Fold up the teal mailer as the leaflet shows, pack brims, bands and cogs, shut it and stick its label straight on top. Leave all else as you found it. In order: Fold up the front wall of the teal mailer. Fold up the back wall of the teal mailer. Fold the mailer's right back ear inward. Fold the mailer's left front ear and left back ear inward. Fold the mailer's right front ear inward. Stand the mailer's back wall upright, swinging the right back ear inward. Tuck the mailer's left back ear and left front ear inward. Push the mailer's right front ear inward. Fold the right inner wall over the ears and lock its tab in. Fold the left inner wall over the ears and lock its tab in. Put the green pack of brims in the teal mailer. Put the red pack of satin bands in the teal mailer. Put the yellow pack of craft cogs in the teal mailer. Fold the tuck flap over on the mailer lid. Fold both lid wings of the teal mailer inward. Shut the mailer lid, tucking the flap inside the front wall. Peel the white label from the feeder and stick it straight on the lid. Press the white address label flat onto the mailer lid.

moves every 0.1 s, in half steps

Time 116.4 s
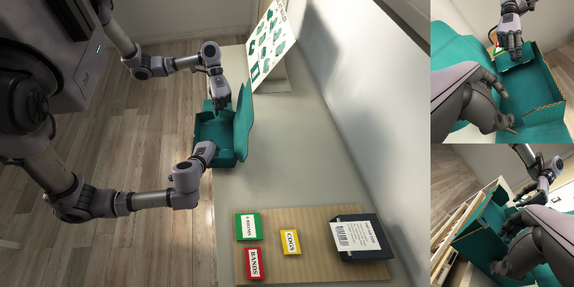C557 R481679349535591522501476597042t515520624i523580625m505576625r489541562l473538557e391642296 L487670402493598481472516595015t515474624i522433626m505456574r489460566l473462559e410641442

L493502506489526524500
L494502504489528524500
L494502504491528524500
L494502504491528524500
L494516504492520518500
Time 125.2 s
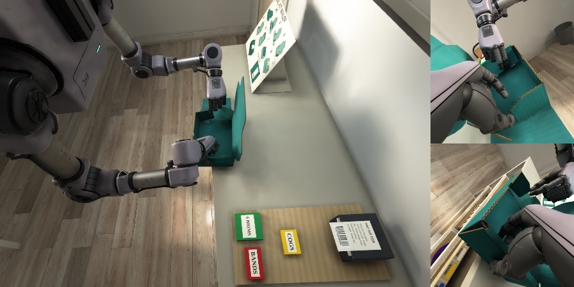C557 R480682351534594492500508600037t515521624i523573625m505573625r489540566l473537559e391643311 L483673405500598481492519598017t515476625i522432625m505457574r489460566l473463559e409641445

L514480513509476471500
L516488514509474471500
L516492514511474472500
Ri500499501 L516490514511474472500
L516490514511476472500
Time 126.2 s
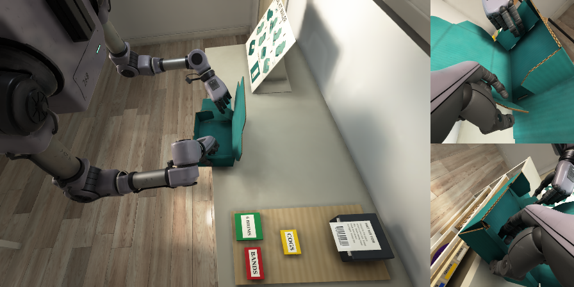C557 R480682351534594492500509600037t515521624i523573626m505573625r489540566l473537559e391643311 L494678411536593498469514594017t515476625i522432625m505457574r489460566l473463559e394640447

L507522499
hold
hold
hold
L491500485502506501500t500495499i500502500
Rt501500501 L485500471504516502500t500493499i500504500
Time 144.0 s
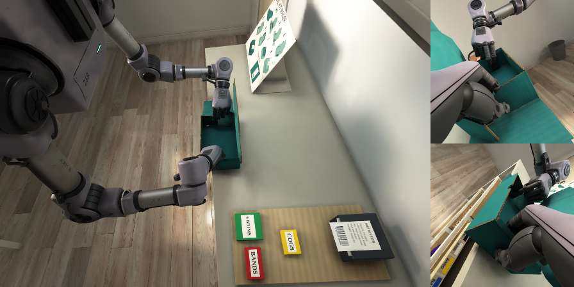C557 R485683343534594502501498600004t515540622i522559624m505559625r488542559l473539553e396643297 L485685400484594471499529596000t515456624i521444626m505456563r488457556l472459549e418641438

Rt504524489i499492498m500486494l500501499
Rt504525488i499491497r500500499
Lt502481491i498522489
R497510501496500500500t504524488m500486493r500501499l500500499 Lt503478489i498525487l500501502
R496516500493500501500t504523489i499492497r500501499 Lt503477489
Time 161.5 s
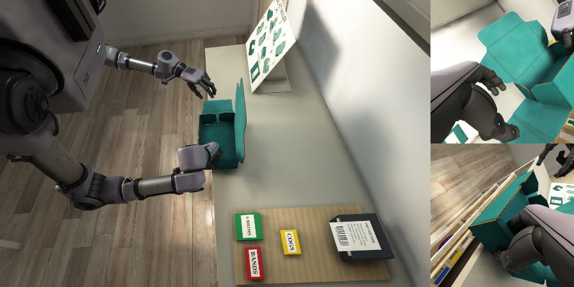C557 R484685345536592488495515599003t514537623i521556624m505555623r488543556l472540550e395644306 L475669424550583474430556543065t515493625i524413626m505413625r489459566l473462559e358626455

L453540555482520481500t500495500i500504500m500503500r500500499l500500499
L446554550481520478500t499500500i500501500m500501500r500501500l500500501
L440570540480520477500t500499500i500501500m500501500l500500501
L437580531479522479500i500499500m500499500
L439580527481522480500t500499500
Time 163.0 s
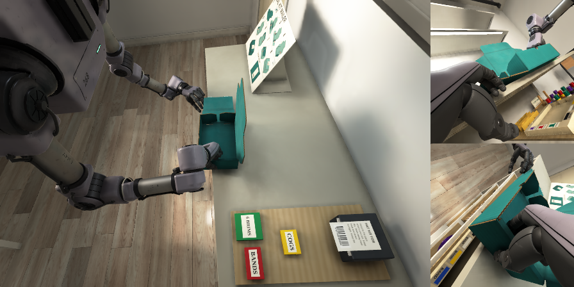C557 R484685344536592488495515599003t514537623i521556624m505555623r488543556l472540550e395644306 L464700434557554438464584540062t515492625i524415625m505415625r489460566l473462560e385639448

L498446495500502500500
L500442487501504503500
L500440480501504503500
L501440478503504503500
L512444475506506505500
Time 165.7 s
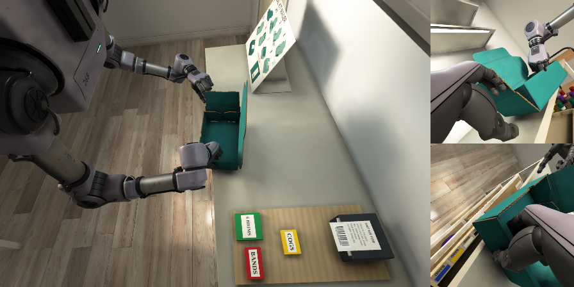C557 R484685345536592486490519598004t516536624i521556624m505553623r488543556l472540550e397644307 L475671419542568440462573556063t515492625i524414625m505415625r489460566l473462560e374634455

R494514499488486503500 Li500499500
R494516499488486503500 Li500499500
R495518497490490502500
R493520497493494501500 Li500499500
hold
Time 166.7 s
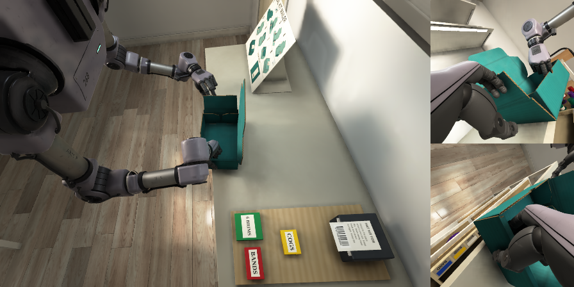C557 R484685345537591483482525595003t516536624i521556624m505552622r488543556l472540550e398644311 L479669417538570439464571560051t515487625i523422626m505421625r489460566l473462560e379635454

L507466451516524503500t500491500i500505500m500505500
L502472444522518504500t500497500i500503500m500505500
L500482447529516500500t500501500m500501500l500500499
L501492459532514497500t500495499i500503499m500504499
L502498466535516496500t501488497i500505499m500506498r500500497l500500497
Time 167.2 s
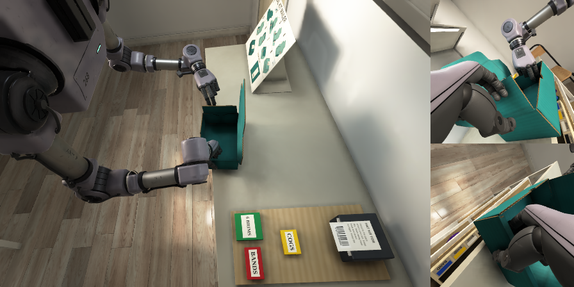C557 R484685345537591483482525595003t516536624i521556624m505552622r488543556l472540550e398644311 L481664405529583453475554580035t515479624i523430624m505428625r489460566l473462559e385637453

L502504468535516496500t501485497i500505499m500507498
L501510474535514496500t500503501i500495502m500498501r500500501l500500501
L500514480536514494500i501491502
L500516485536514493500i501489502
L502516486536512493500i501491501
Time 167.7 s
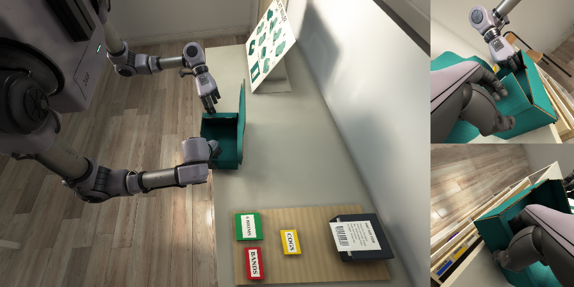C557 R484685345537591483482525595003t516536624i521556624m505552622r488543556l472540550e398644311 L482667401529593477488527596036t515479625i523428625m505427625r489460566l473462560e391640448

L502518486536512493500i501493501
L502522486534514494500i501494501
L505526489529514494500i500496501
L507530490523510493500
L502532490515506496500i500499500
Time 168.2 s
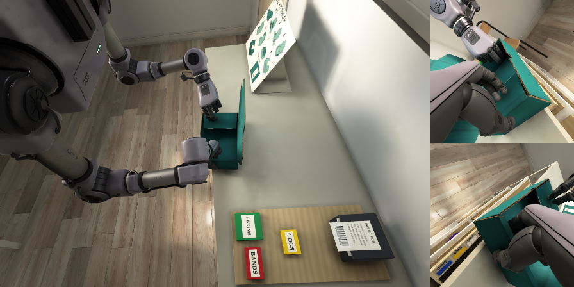C557 R484685345537591483482525595003t516536624i521556624m505553622r488543556l472540550e398644311 L484673399534594498499502600040t515480625i523422626m505427625r489460566l473462560e394643437

L499534488i500501500
L497536492496500500500i500502499
L495538496487500500500i500503499
L496526500489500499500i500504499
hold
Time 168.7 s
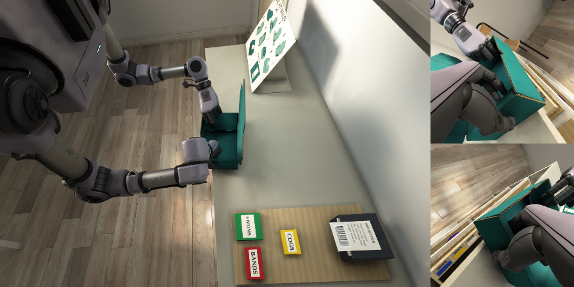C557 R484685345537591483482525595003t516536624i521556624m505553622r488543556l472540550e398644311 L484680397534594494500507600039t515480625i523425625m505427625r489460566l473462560e393643435

Li500503500
hold
Lt500498500i500499500m500502500
L497504503t500494500m500505500
Lm500505500
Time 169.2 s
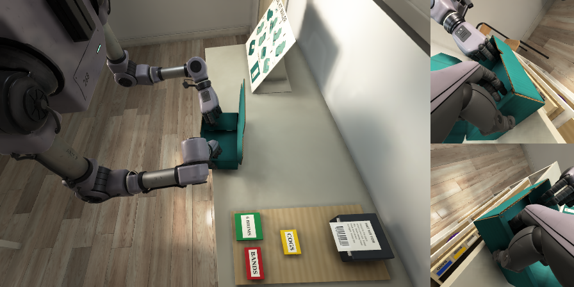C557 R484685345537591483482525595003t516536624i521556624m505552622r488543556l472540550e398644311 L484680398535594494500507600037t515478625i523424625m505428626r489460566l473462560e393643435

L497506505502502501500t501493499i500504500m500504499
L497506505t501493498r500499498l500500499
L497506505t501492498i500505500m500505498l500500498
L497504505i500505499m500506498r500499498
L497504505502500501500t501494499i500505499r500500498l500500498
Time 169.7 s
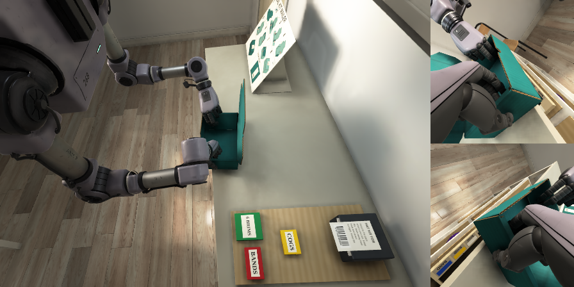C557 R484685345537591483482525595003t516536624i521556624m505552622r488543556l472540550e398644311 L484681399534594494501506600029t515472624i523428625m505430625r489459564l473462558e393643436

L497506505t501493499i500505499m500506499r500500498
Lt501493498i500505499m500506498l500499498
L496506505500502500500t501492498i500506499m500507498r500500499
L496506505t501492498i500506499m500507498r500500499
L497504505502502501500t501492498i500506499l500500499
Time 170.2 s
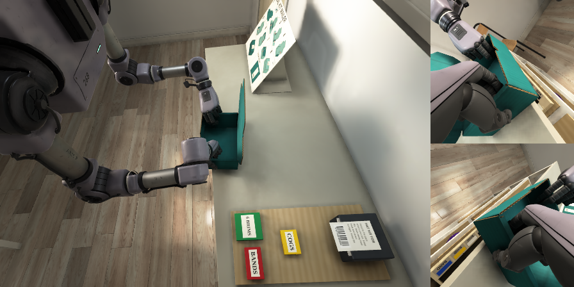C557 R484685345537591483482525595003t516536624i521556624m505552622r488543556l472540550e398644311 L484682400534594495502505600019t515467622i522432624m505434624r489459562l473461556e393643437

L498504504t501492498i500506499m500507498r500500499
L498506504503500499500t501491498i500506499m500508498r500499498
L497506505t501491498i500507499l500500499
L497508505t501490497i499508498m500510497
L497508505502500501500t501490497i499509498m500511496
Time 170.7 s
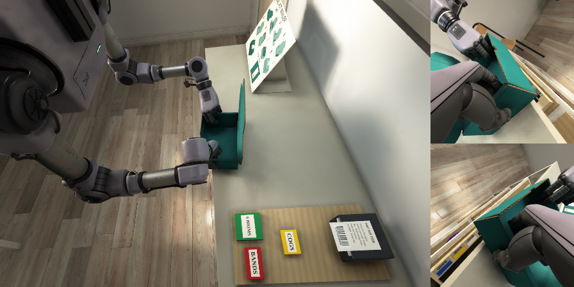C557 R484685345537591483482525595003t516536624i521556624m505553622r488543556l472540550e398644311 L484682401535594495502504600017t515465622i522432625m505434625r488458560l473462554e393643437

Lt501489497i499510498
Lt501488496i499510497m500512496r500500499l500499499
Lt501487495i499510497
L498508504499500502500t502486495i499511497m500512495
L497506507486500502500t502485495m500513495r500500499
L498504510471500502500t502484494i499512497
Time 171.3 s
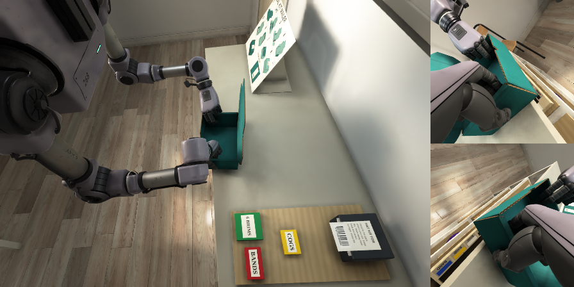C557 R484685345537591483482525595003t516536624i521556624m505553622r488543556l472540550e398644311 L484682401534594492503508600016t515465622i522433625m505434624r488458559l472461553e394643439

L497502512462500500500
L499500513462500500500t503483494i499513496m500515494r500499499l500500499
L499500513462500502500t503483494i499514496m500516493
L500498513460498501500i499515495m500518492
L499496513460498501500t503483493m500519491r500500499
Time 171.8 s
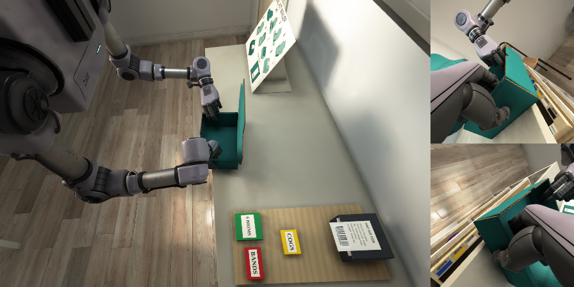C557 R484685345537591483482525595003t516536624i521557624m505553622r488543556l472540550e398644311 L484682402533586461503540591014t514462622i522433625m505432626r488457557l472461552e394642443

L499496513462498500500
L499496511476500500500t504482492i499516494m500521489l500499499
L500496509492500498500
L500498504512500499500t505483493i499517494m500523488
L500500500527498499500
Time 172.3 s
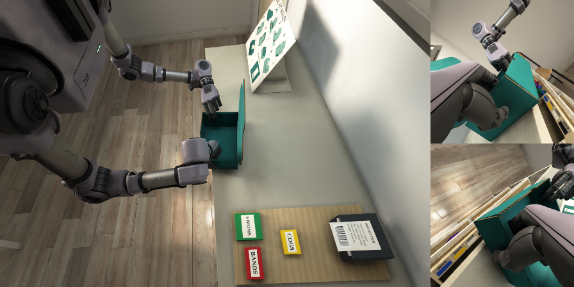C557 R484685345537591483482525595003t516536624i521557624m505553622r488543556l472540550e398644311 L483682402532580450503552585014t513461621i522433625m505432627r488458556l472460551e396642443

L498500499534498498500
L497502497536500499500
L497506497538500500500
L497508497536498499500m500520491r500499499
L497510501524498500500
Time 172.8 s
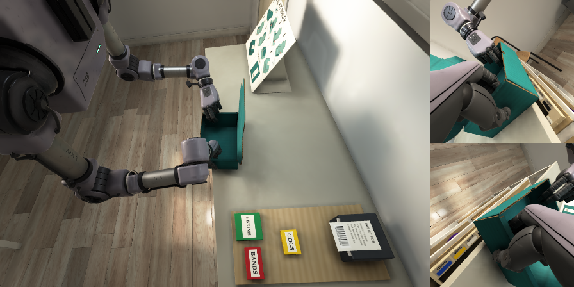C557 R484685345537591483482525595003t516536624i521557624m505553622r488543556l472540550e398644311 L484682401534591477503523597014t515463622i522435624m505435624r488457556l472460551e393642442

hold
L497512505t504479491i499514495m500517492
hold
hold
L497512503513500500500
L497510501524500500500
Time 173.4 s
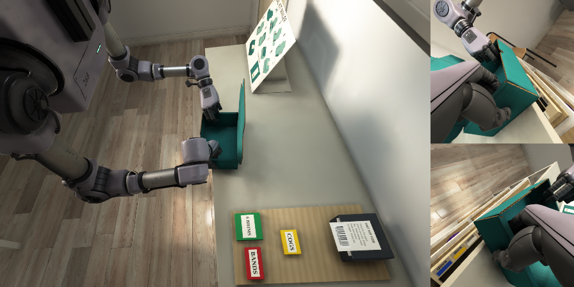C557 R484685345537591483482525595003t516536624i521557624m505553622r488543556l472540550e398644311 L484682401534592482503518598014t515464622i522435623m505436624r488457556l472460551e394642441

L496510500529500500500
L497510501526500501500
L496510505506498501500t502477491i499512497m500515494
L496508509486498502500
L496508514472500503500
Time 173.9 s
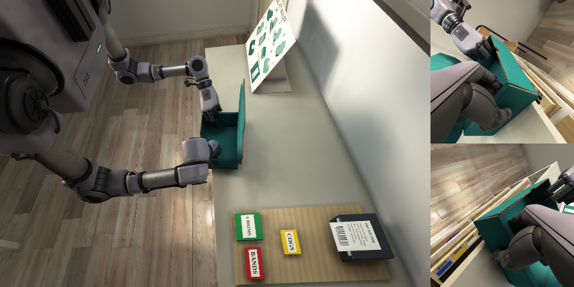C557 R484685345537591483482525595003t516536624i521557624m505553622r488543556l472540550e398644311 L484682401534593490503510599014t515465623i522436623m505436624r488457556l472460551e394643439

L496506514469500501500
L497504512469498501500
L497502512469498501500t503479490i499514495m500517492
L499500511469500501500
L499500511467500500500
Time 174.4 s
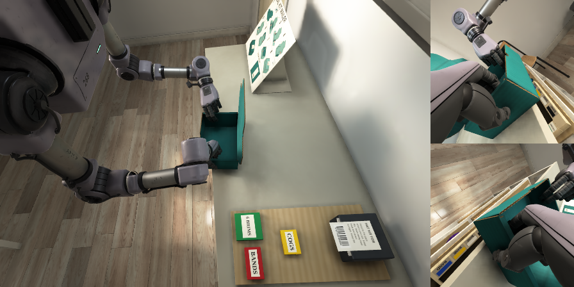C557 R484685345537591483482525595003t516536624i521557624m505553622r488543556l472540550e398644311 L483682402533587464503537593013t514462622i522435624m505434625r488457556l472460551e394642443

L499498511467498500500t503481492
L499496511467498500500
L500496509478500501500t504483494i499515495m500520490
L499498506493500501500
L499498502512500499500
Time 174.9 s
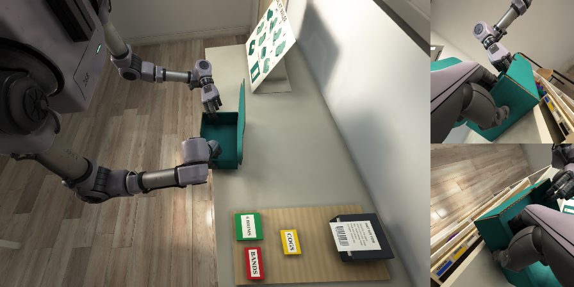C557 R484685345537591483482525595003t516536624i521557624m505553622r488543556l472540550e398644311 L484682402532579447502555584010t514461621i522437624m505434626r488457556l472460551e396642444

L498500499527498499500
L499502497534498498500
L498504495536500499500
L498506495538500500500
L498510495536500499500
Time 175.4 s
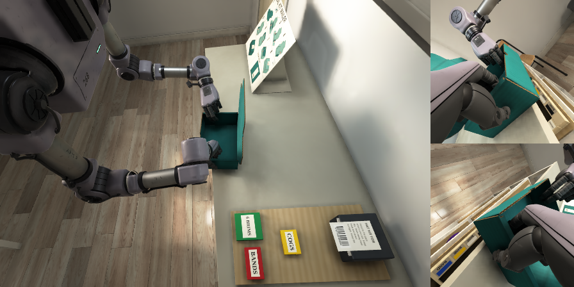C557 R484685345537591483482525595003t516536624i521557624m505553622r488543556l472540550e398644311 L484682402533590472503529596009t515462622i522439623m505438623r488457556l472460551e394642443

L497510497524498500500t503482492i500510496m500515493
hold
L497510503502500501500
hold
hold
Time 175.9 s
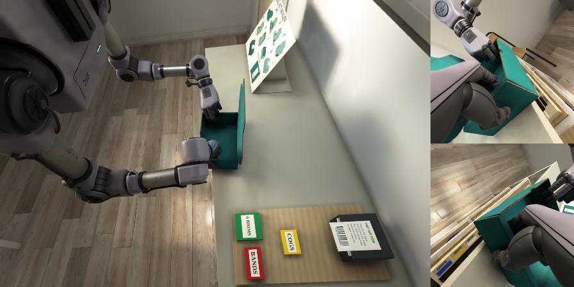C557 R484685345537591483482525595003t516536624i521557624m505553622r488543556l472540550e398644311 L484682401534592481503520598009t515462622i522439622m505438623r488457556l472460551e393642442

L496512498513500501500t502483493i500509497m500512495
L497512497522500499500t502485494i500508498
L495514496529500500500t502486495i500507498m500510496
L495514496526498501500t501487495i500506498m500509497
L496520498521498503500t501488495i500506498
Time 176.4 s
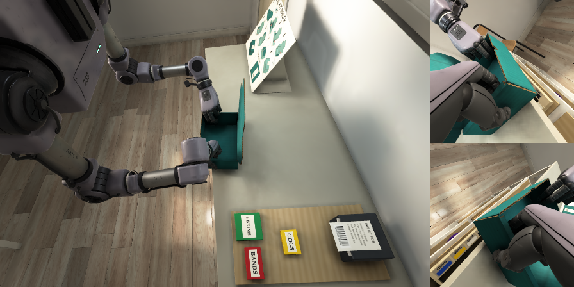C557 R484685345537591483482525595003t516536624i521557624m505553622r488543556l472540550e398644311 L484682401535594496503503600009t515463622i522439622m505440622r488457556l472460551e393643438

L496526500514500502500m500507498
L497530501511500501500t502488496i500505499
L495530502508500502500i500505499
Lt504483494i500504500m500506499
hold
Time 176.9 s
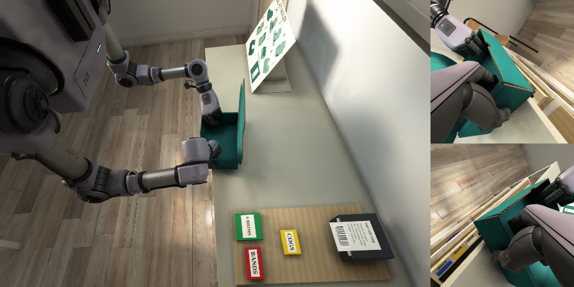C557 R484685345537591483482525595003t516536624i521557624m505553622r488543556l472540550e398644311 L484684401535594503503496600010t514464622i522438623m505439622r488457554l472460551e393643434

hold
L495526502t504481493i499508498m500509498
L495530502
L494532504
L494534504
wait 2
L494528508491498505500t504473488i499510497m500511496
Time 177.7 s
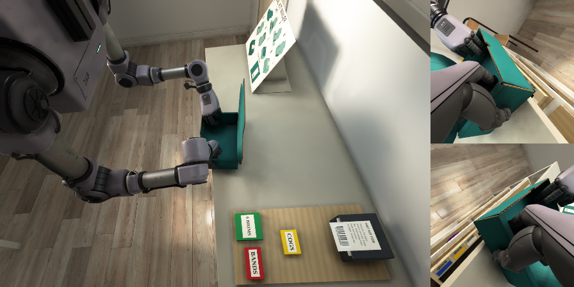C557 R484685345537591483482525595003t516536624i521557624m505553622r488543556l472540550e398644311 L484684401536593503503496600010t514464623i522439623m505440623r488457554l472460551e393643434

L494520508480498504500t505472487i499511496m500512495
L493516510474498504500t505471487
L495510511472500505500
L494504513469498506500
L496500514469498506500
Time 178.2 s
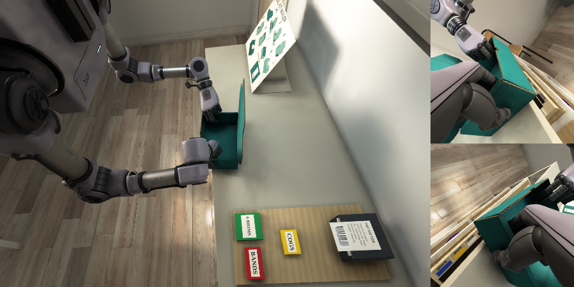C557 R484685345537591483482525595003t516536624i521557624m505553622r488543556l472540550e398644311 L484683401535592483503517598009t514464623i522440623m505440624r488455557l472460551e393642440

L496500509479498503500
L497502507t505469486i499513496m500517493
hold
hold
Lt505471486i499514494m500518490
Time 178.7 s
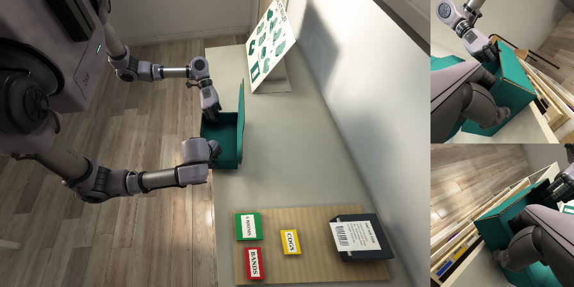C557 R484685345537591483482525595003t516536624i521557624m505553622r488543556l472540550e398644311 L484683401534591477503523597008t514463623i522440624m505439626r488456557l472460551e393642442

L497502503504498502500
L496502498517500501500
L497500497529500500500
L497500497533500500500
L496498498522498501500
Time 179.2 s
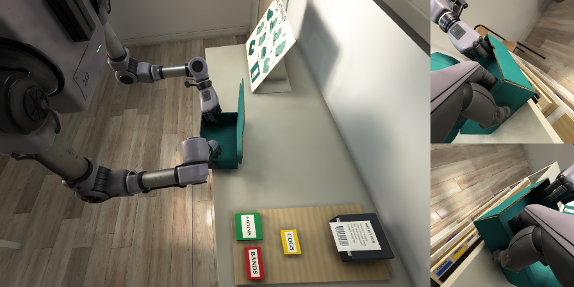C557 R484685345537591483482525595003t516536624i521557624m505553622r488543556l472540550e398644311 L483683401534594495503504600004t514461623i521443623m505442624r488457555l472460551e393643439

L497496501497498501500t504474488i499510497m500514494l500500499
L497496505476500500500t504471486i499512496m500516493
L498498508467500500500
L498498508466500502500t505470485i499513495m500517491
L500496509464498501500
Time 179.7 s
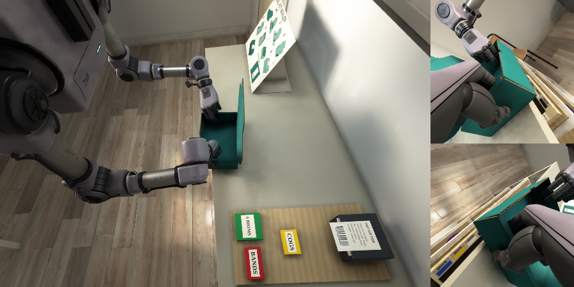C557 R484685345537591483482525595003t516536624i521557624m505553622r488543556l472540550e398644311 L483683401533591476503525597004t514462623i521443624m505442625r488456557l472460550e393642442

L500496509464498501500
L499496511464498501500
L499496511464498501500m500519489
L500498509464498501500t506472487i499514494m500521488
L500496509471500500500
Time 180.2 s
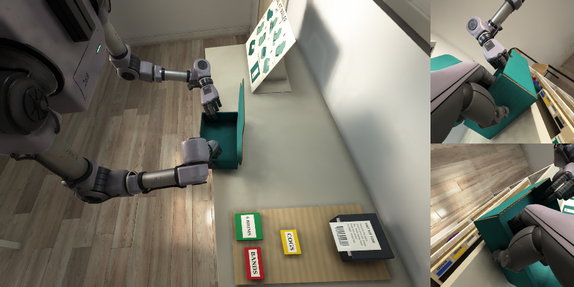C557 R484685345537591483482525595003t516536624i521557624m505553622r488543556l472540550e398644311 L483682402533581452501551586005t512461623i521442624m505440626r488457556l472460550e394642443

L498494508482500501500
L497492505496502498500
L497494503512502497500
L497496501525502498500
L497500497531502499500t508472486m500522486
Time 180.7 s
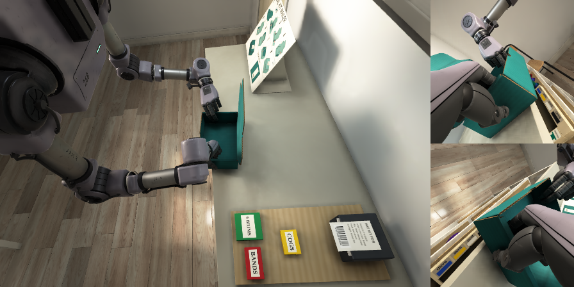C557 R484685345537591483482525595003t516536624i521557624m505553622r488543556l472540550e398644311 L483682402533586461501541591004t512460623i521442624m505440627r488457556l472460550e394641444

L498502495534502498500
L498504495536502499500
L498504495529500498500
hold
hold
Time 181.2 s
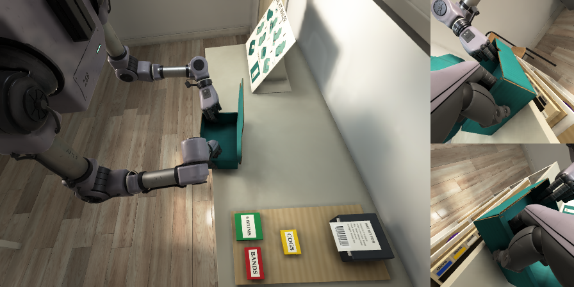C557 R484685345537591483482525595003t516536624i521557624m505553622r488543556l472540550e398644311 L483683402534592481502519598004t514461623i521443624m505442625r488457555l472460550e393642441

Lt505474488i499511495m500519488
Lt506471486i499513495m500520488
hold
hold
L497502497515500500500t506472487i499512495
L498502495527500499500t505474488i499511496m500519489
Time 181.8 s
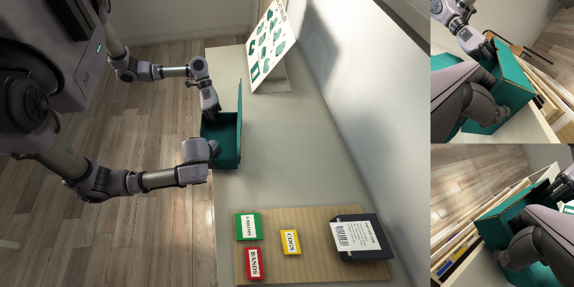C557 R484685345537591483482525595003t516536624i521557624m505553622r488543556l472540550e398644311 L483683401534593487503513599004t514461623i521443624m505442625r488457555l472460550e393642441

L497504492533500500500t505475489i499510496m500518489
L498506495530500501500t505476489m500517490
L497510497524498500500i499509497m500516491
L496516498515498500500
L496522500509500500500t504476490i499508497m500514492
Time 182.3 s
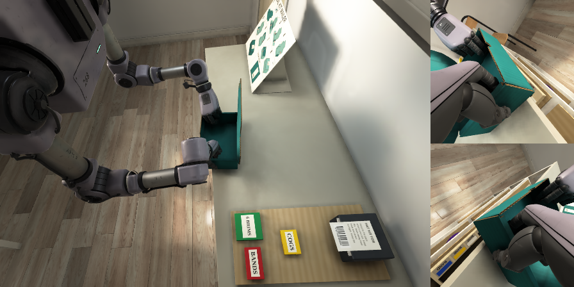C557 R484685345537591483482525595003t516536624i521557624m505553622r488543556l472540550e398644311 L484684401535594506502493600004t514462624i521444624m505444623r488457555l472460550e393643434

L496526500506500501500
L496526500t504475489m500510497
L495524502503500503500
hold
hold
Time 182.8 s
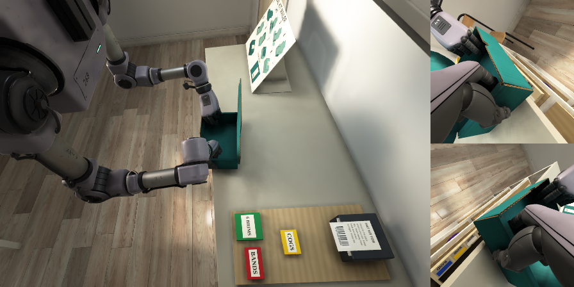C557 R484685345537591483482525595003t516536624i521557624m505553622r488543556l472540550e398644311 L484685401535593508502491600004t514463624i521444623m505444624r488456555l472460550e393644432

R494510493 L497512503
R496502494 L497504501
R508502493497496501500 L504504500499496502500
R521504492497492501500 L512504497500494500500
R540504490497490501500 L524504496500492500500
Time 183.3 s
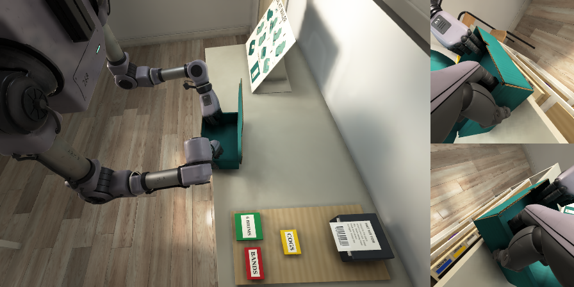C557 R486684345537591483479526594003t517537624i521558624m505554623r488543556l472540550e401645310 L485684401535593509500490600004t514462624i521443624m505443624r488457555l472460550e394644432

R551504490498490499500 L531504494500490500500
R555504490498488499500 L534504494500488500500m500512494
R553504491498488499500 L531506494500488500500
R546504490498490499500 L527506495500490500500
R536504493498492499500 L521504497500492500500
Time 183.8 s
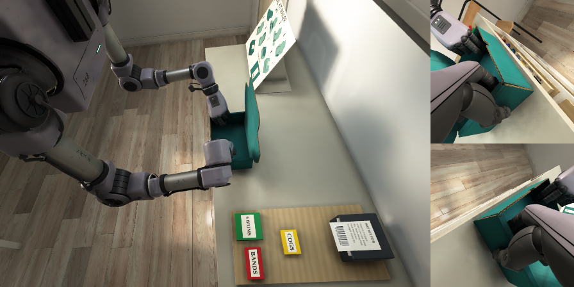C557 R499684343539591487471526592003t517537624i521558624m505554623r488543556l472540550e415644308 L492684399534593512491491599004t514462624i521443624m505443624r488457555l472460550e399644429

R523504493 L512504497
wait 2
Rt502530485i499483493m500488493
Rt501523490i499487495m500491495 L499506502
R499502497t500508498i500496499m500497499 L499510502
R499500497t500499500i500501500m500501500 L499514502
